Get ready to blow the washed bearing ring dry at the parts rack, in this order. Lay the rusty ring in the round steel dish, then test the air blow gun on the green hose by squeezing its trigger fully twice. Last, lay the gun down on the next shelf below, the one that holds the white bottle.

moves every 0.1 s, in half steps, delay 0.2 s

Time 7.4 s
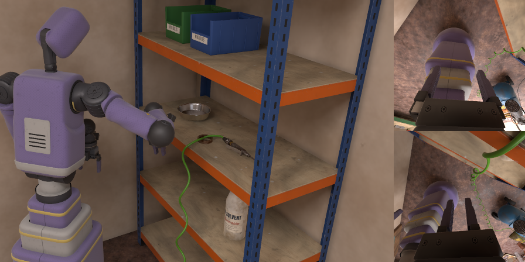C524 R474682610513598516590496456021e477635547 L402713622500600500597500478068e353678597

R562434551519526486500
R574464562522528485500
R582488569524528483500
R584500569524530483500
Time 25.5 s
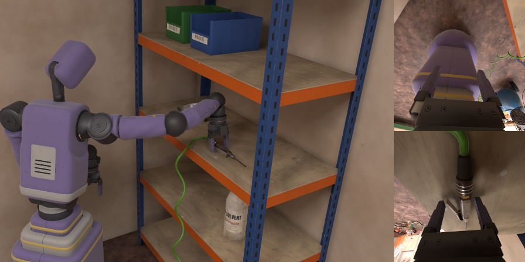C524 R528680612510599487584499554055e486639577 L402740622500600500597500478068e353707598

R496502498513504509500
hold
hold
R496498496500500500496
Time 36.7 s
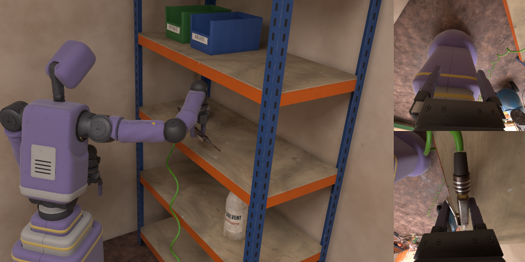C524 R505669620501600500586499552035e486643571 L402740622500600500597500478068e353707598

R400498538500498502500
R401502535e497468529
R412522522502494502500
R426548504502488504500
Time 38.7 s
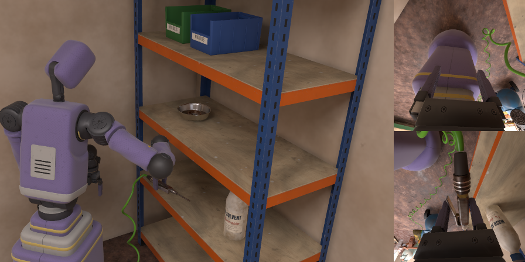C524 R473720606500600500564500577035e477665551 L402740622500600500597500478068e353707598

R500498500
R502498502
hold
hold
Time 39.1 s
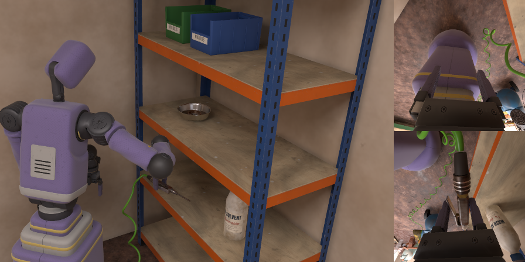C524 R473720607500600500564500577035e477665551 L402740622500600500597500478068e353707598

R498496498
hold
R498502498 L498504498
R498514498e505510506 L498516498e504516502
R498528498e503528506 L498530498e504534502
R498542498498500500500e500542504 L500542498e502544504
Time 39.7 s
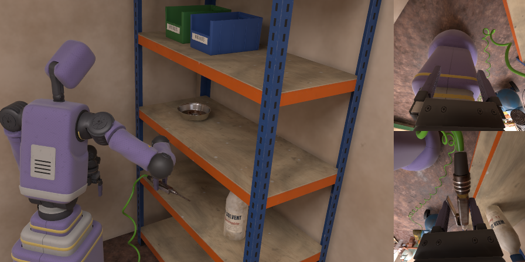C524 R473721607500600500564500577035e477665551 L402741622500600500597500478068e353707598

R498550498e501544506 L500552498e500544502
R498546498e498542504 L498550498498500500500e500542502
R498538498e498540502 L498540498e502540504
R498536498e498540502 L498536500e502540504
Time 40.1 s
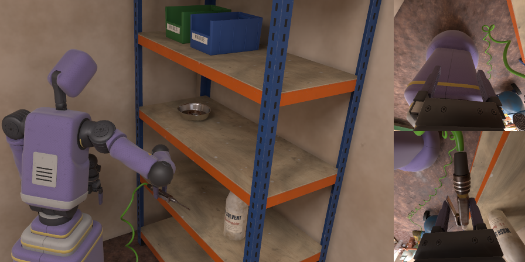C524 R473731607500600499564501577035e477673552 L402752621500600499597500478068e353715598

R498534500e498540502 L500536500e502540504
R500534500e498538502 L500536500502500500500e500540504
R500532498502500500500e498538500 L498532500e500540504
R498522498e496538498 L498522500e504540504
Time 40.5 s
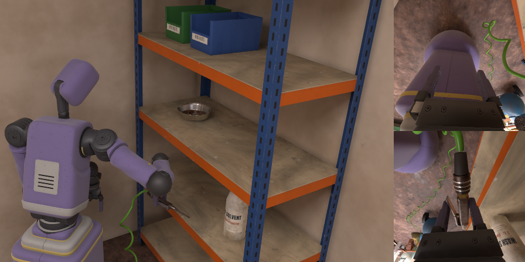C524 R473740607500600499564501577035e476682552 L402760621499600499598500478068e353724598

R498506500 Le504522504
hold
hold
hold
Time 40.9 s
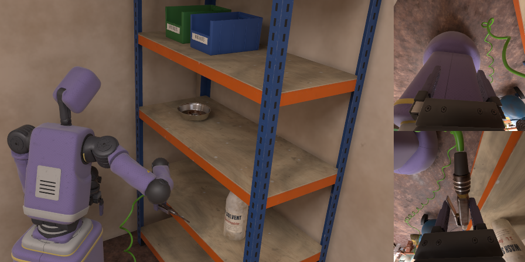C524 R473744607500600500564500577035e475690551 L402764622500600499597500478068e353732599

hold
hold
hold
hold
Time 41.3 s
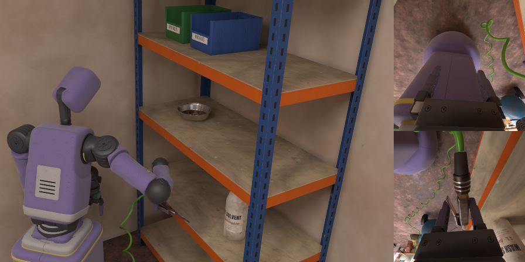C524 R473744607500600500564500577035e475689551 L402764622499600499597500478068e353731599

hold
hold
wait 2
Re492522499
Re482542498
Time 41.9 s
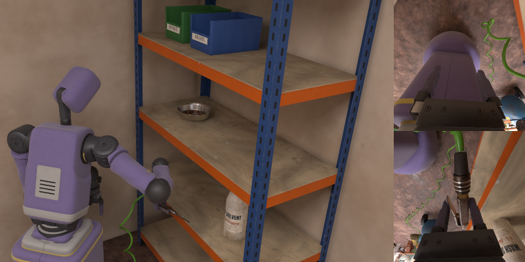C524 R473744607500600500564500577035e475689551 L402764622499600499598500478068e353731599

Re474552501
Re470556505
Re471552509
hold
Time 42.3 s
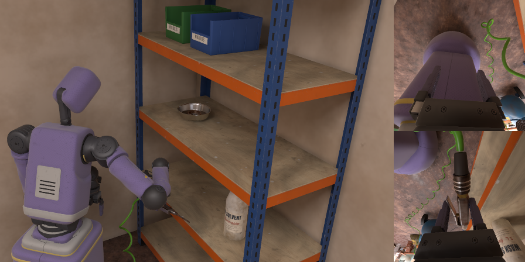C524 R473744607500600500564500577035e471697551 L402764622499600499597500478068e353731599

Re494512505
hold
hold
R508510517500504500500e524488517
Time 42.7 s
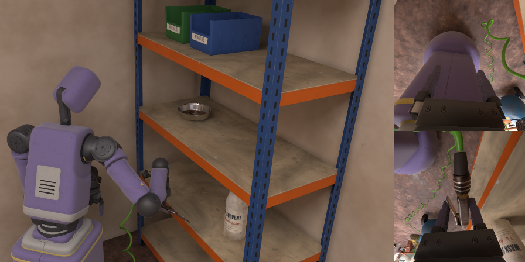C524 R473744607500600500564500577035e467704552 L402764622499600499598500478068e353731599

R519522540500510500500e541486538
R529534561502514500500 L500500500
R537542574502518500500
R549538579502520500500
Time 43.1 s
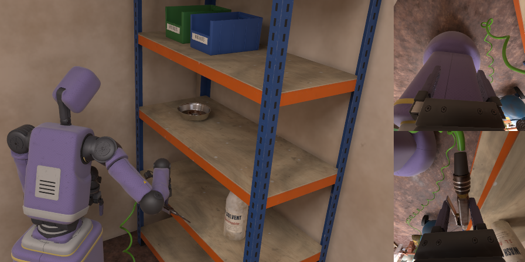C524 R475747611500600499567501575035e471703556 L402764622499600499598500478068e353731599

R561528578502520498500
R573516572502518498500
R580506567502518498500
R582504563502518498500
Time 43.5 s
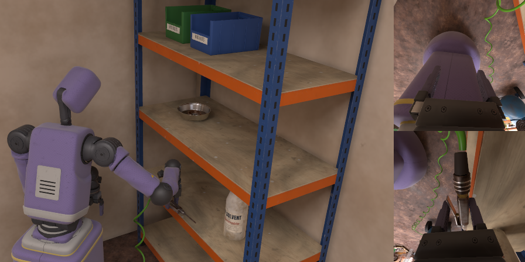C524 R486756628499600499576501565035e476705573 L402764622499600499598500478068e353731599

R575508556502516498500
R548524535
R520540514502504498500
R504540504
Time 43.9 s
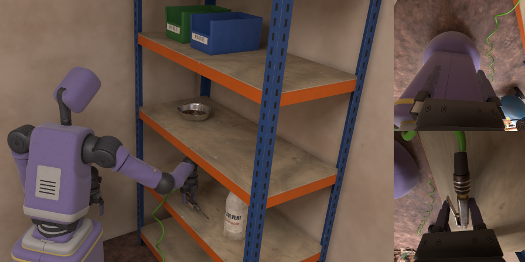C524 R503759642499600500584501554035e476705593 L402764622499600499598500478068e353731599

R498530500500500498521
R498514498
hold
hold
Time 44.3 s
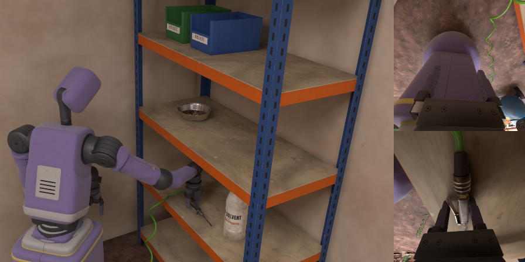C524 R506767644500600500585500553035e474707599 L402764622499600499598500478068e353731599

hold
hold
hold
hold
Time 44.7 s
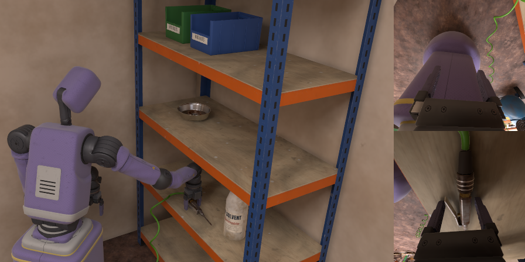C524 R506768644500600500585500553056e474707600 L402764622499600499598500478068e353731599

R496498496
hold
R498496496
hold
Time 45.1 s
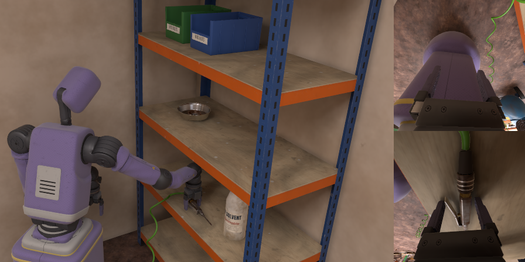C524 R506768644500600500585500553056e474707599 L402764622499600499598500478068e353731599

hold
R496474498
R493454495
R479452472
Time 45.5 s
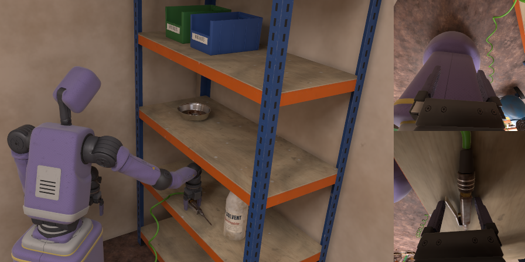C524 R506768644500600500585500553056e474707599 L402764622499600499598500478068e353731599

R460462450
R444474430e505500407
R434484419e497496402
R432490415500500502500e491490404
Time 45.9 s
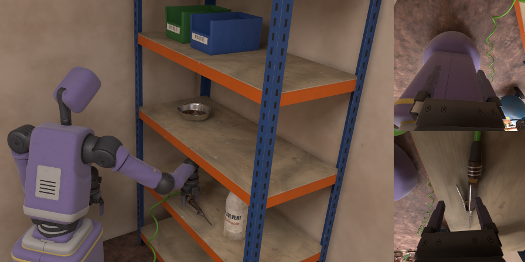C524 R502759638501600500585499553056e477706588 L402765622499600499598500478068e353731599

R432492419e484490413
R444494434
R460496450 L498498500502500498500
R479496472
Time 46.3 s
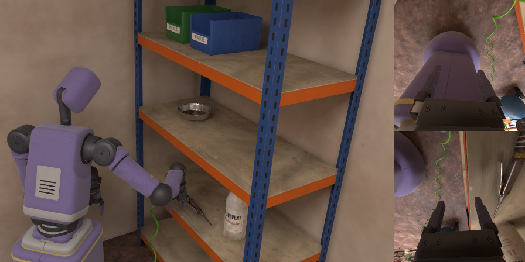C524 R488756621501600501585499553056e475704566 L402765622499600499598500478068e353731599

hold
hold
hold
hold
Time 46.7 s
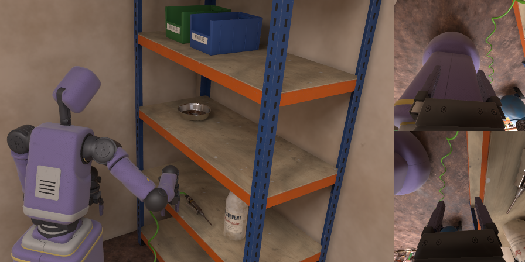C524 R482756615500600500585500553056e472703559 L402764622500600500598500478068e352731599

hold
R500500498
hold
hold
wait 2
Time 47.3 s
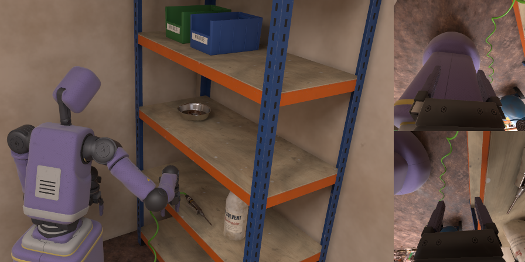C524 R483756615500600500585500553056e473703559 L402764622500600500598500478068e352731599

hold
hold
hold
hold
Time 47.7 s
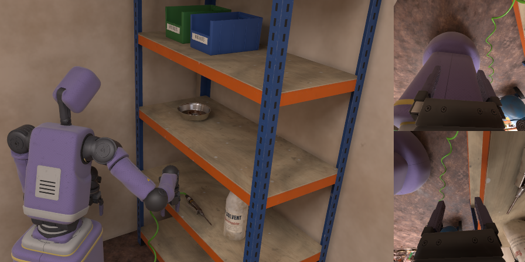C524 R483756615500600500585500553056e473703559 L402764622500600500598500478068e352731599

hold
hold
hold
hold
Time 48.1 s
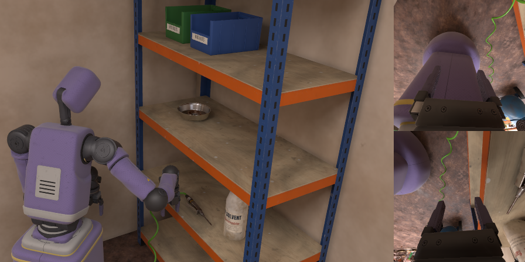C524 R483756615500600500585500553056e473703559 L402764622500600500598500478068e352731599

done
